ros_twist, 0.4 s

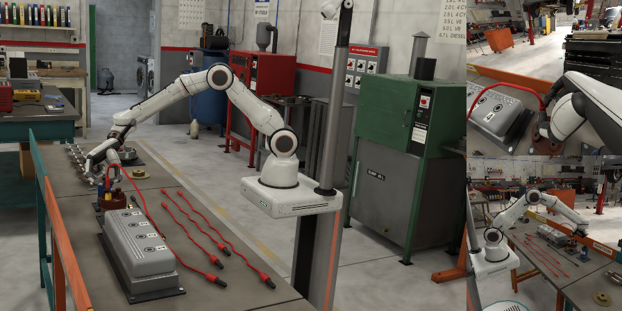R 746 -59 1030, -8 61 -79, 99 13 0, 4, tips 25 46 155, 27 78 157, 9 64 88, -15 61 79, -31 59 72. Base. Camera 1074 1602 1622, -43 -86 -26, -90 43 6

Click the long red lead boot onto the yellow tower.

twist: {linear: {x: -0.005, y: 0.000, z: -0.008}, angular: {x: 0.00, y: 0.00, z: 0.00}}
gripper: {position: 0.000}
thumb: {thumb_x: 0.000, thumb_y: 0.000, thumb_z: 0.000}
index: {index_x: 0.000, index_y: 0.000, index_z: 0.000}
middle: {middle_x: 0.000, middle_y: 0.000, middle_z: 0.000}
ring: {ring_x: 0.000, ring_y: 0.000, ring_z: 0.000}
little: {little_x: 0.000, little_y: 0.000, little_z: 0.000}
cmd_vel: {linear: {x: 0.000, y: 0.000}, angular: {z: 0.000}}
